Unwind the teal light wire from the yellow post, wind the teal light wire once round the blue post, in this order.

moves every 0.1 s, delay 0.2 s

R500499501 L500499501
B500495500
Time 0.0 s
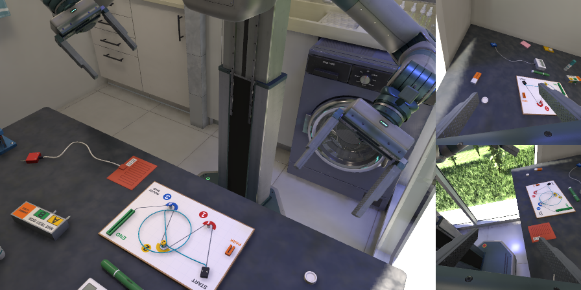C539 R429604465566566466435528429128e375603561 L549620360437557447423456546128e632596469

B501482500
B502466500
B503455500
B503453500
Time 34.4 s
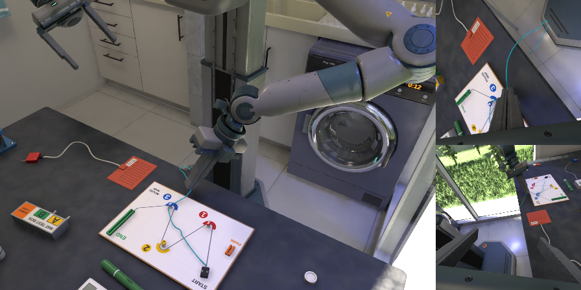C539 R412604479566567466435528429128e358603574 L481658400449586494576549542000e593568404

L495494467
L490496468
L483497472
L477498476
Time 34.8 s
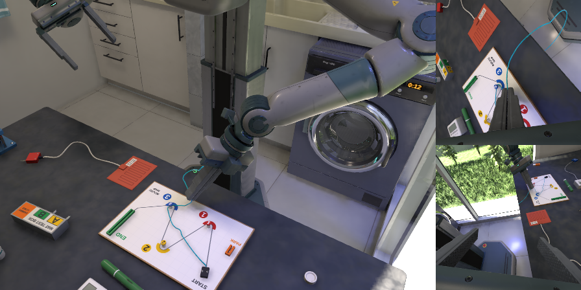C539 R412604479566567466435528429128e357603574 L481656389445583493575553541000e595563403

L472498484
L468499491
L466499499
L466499507
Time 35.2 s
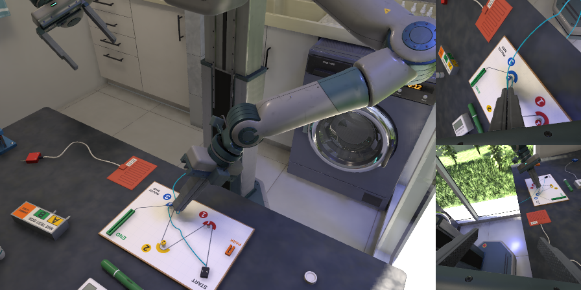C539 R412604479566567466435528429128e357603574 L474656381445583493575553541000e589567400

L469500514500499498500
L473502520501499494500
L478504524502498488500
L484506527503497482500
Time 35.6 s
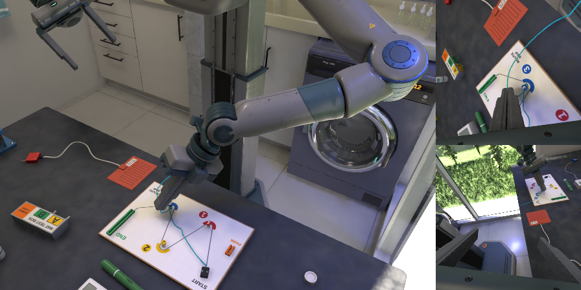C539 R412604479566567466435528429128e357603574 L463657383446584493575552541000e582575398

L491507530504497479500
L499507530504497477500
L507507528503498478500
L512506524503498479500
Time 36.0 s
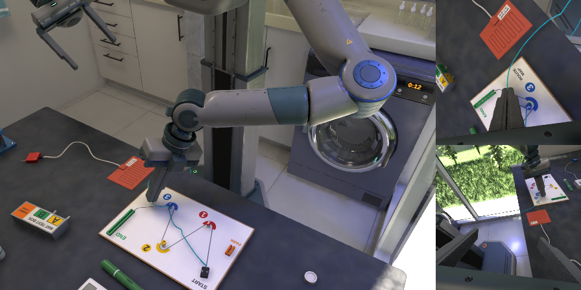C539 R412604479566567466435528429128e357603574 L458659392463593495582535545000e569583396

L515506518502499482500
L514506513502499485500
L510504508
L506502504501500495500
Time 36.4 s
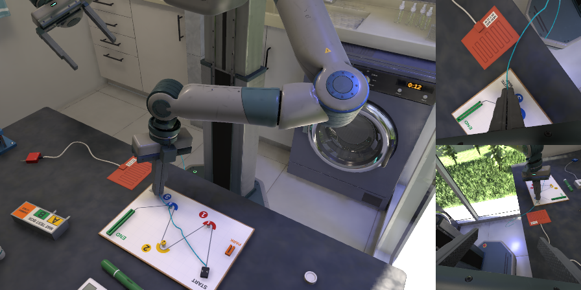C539 R412604479566567466435528429128e357603574 L461661399485599498587515548000e557588394

hold
hold
hold
hold
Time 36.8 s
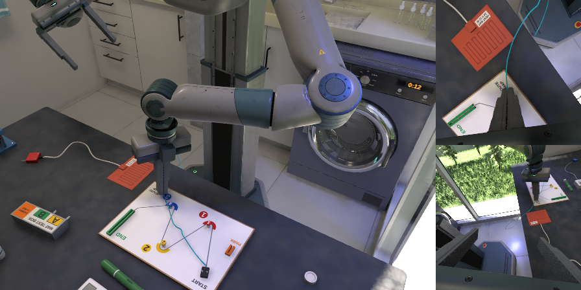C539 R412604479566567466435528429128e357603574 L463662400491600499587509548000e554588393

hold
hold
hold
hold
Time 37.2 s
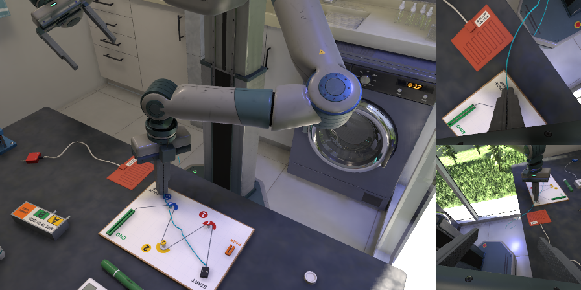C539 R412604479566566466435528429128e358603574 L463662400491600499587508548000e554588393

hold
hold
hold
hold
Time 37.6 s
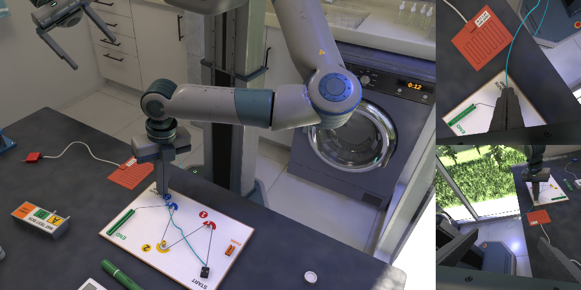C539 R412604479566566466435528429128e358603574 L463662400491600499587508548000e554588393

hold
hold
hold
hold
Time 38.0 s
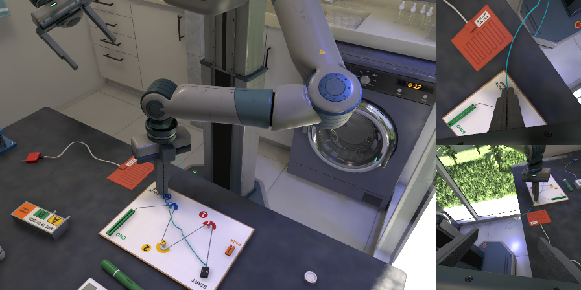C539 R412604479566566466435528429128e357603574 L463662400491600499587508548000e554588393

L500499501500500500522
hold
hold
L501499501
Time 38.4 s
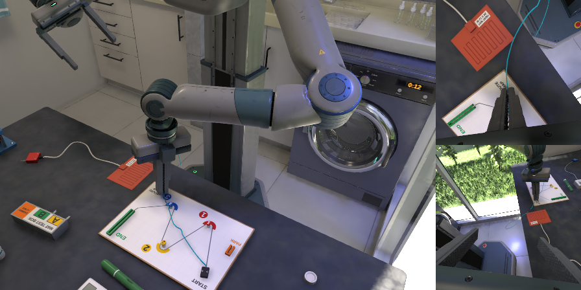C539 R412604479566566466435528429128e357603574 L463662400491600499587508548017e554588393

L501494501501497502500
L500483500504491505500
L500475500507486508504
L499471500508483510500
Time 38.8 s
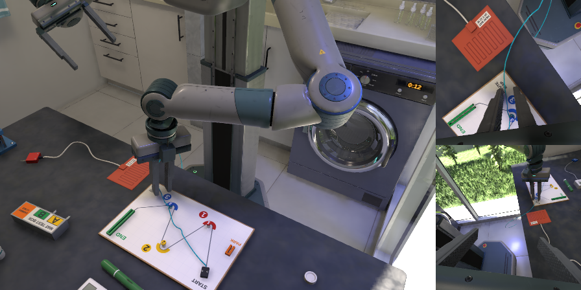C539 R412604479566566466435528429128e357603574 L463661400490600499587509549022e554588393

L501472502509482511503
L501474503509482512500
L502476504509482512503
L503478505509482512500
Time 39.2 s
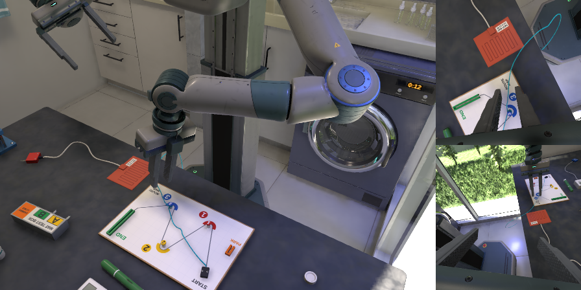C539 R412604479566566466435528429128e358603574 L463653400479598505574512566029e561585393

L504478507509482512504
L505478507509481511500
L505478508509481511503e531482508
L506478509509481511500
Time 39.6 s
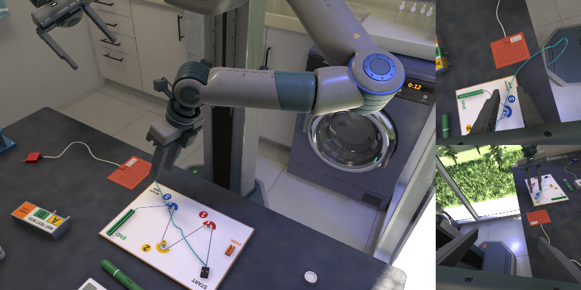C539 R412604479566566466435528429128e358603574 L464645402465593509557514581036e571580395

L506479510509482512504
L507479511509482512500
L508480511508482512503
L508480511508481512500
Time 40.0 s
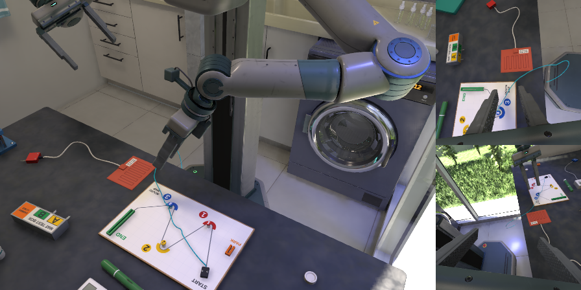C539 R412604479566566466435528429128e358603574 L466639404451587509537511592043e582574398

L508481511509481512504
L508481511509482512500
L507484510507485510500
hold
